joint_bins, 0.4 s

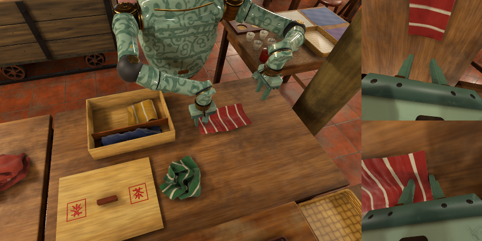R joints 99 11 -112 92 109 -78 104, 467 -6 13, 1 4 -100, -1 -100 -4, 35. L joints 84 54 -69 112 128 -125 9, 472 263 142, 0 0 -100, -100 1 0, 40. Torso joints 269. Base. Camera 1003 -285 813, -57 19 -80, 28 96 3

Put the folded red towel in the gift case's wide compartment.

127 127 130 127 126 131 127 53 128 128 128 128 128 128 128 92 128 128 128 128
